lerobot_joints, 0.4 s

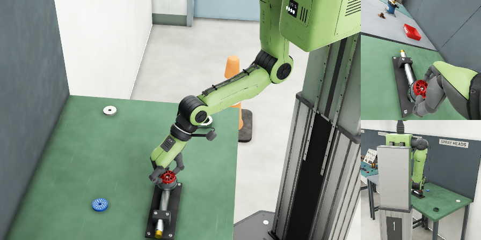R joints -9 -5 95 -49 -8, 430 -115 62, 0 0 -100, 99 10 0, 25, tips 16 20 106, 16 74 107, 6 45 64, -10 42 57. Torso joints 901. Camera 981 810 1207, -41 -64 -65, -84 54 0
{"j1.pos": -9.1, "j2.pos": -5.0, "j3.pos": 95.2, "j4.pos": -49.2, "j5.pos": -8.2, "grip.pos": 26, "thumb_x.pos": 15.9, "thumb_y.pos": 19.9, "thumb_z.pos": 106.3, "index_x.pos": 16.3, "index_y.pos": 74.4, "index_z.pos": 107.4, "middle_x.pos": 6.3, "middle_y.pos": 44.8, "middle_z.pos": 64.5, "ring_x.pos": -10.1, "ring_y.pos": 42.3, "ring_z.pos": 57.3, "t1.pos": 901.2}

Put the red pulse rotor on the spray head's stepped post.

{"j1.pos": -9.1, "j2.pos": -4.9, "j3.pos": 95.0, "j4.pos": -49.0, "j5.pos": -8.2, "grip.pos": 24, "thumb_x.pos": 15.9, "thumb_y.pos": 20.8, "thumb_z.pos": 106.3, "index_x.pos": 16.4, "index_y.pos": 73.3, "index_z.pos": 107.2, "middle_x.pos": 6.3, "middle_y.pos": 44.8, "middle_z.pos": 64.5, "ring_x.pos": -10.0, "ring_y.pos": 41.6, "ring_z.pos": 57.4, "t1.pos": 901.2}
